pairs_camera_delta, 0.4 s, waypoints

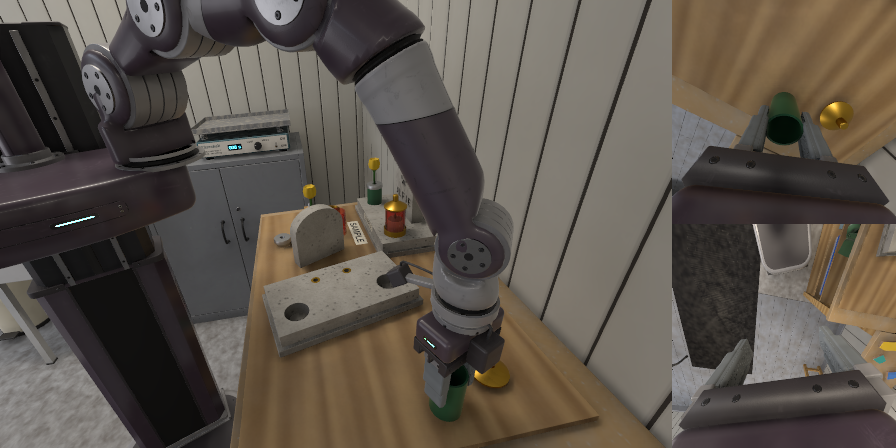R -361 62 173, 7 87 48, 87 -29 41, 94. L 151 209 412, 7 87 48, 85 -30 43, 42. Base. Camera 460, -7 -87 -48

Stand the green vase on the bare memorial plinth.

R: position x=+0 y=+0 z=+0 rotation rx=+0.0 ry=+0.1 rz=-0.1 | L: position x=-7 y=-16 z=-5 rotation rx=+0.1 ry=-0.4 rz=-0.3 grip=-6
